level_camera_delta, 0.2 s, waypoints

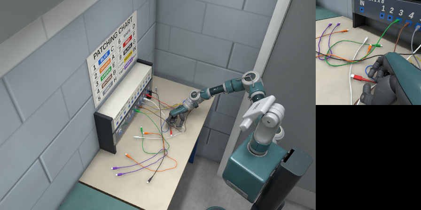R 145 1317 1086, -10 85 -52, -99 -10 3, 6, tips 18 32 107, 18 62 108, 6 43 74, -10 40 66, -22 39 59. Base. Camera 1345, 3 72 69, 100 -4 0

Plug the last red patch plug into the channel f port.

R495505490500500500501t500499500i500500500m500500500l501500500 B500500500
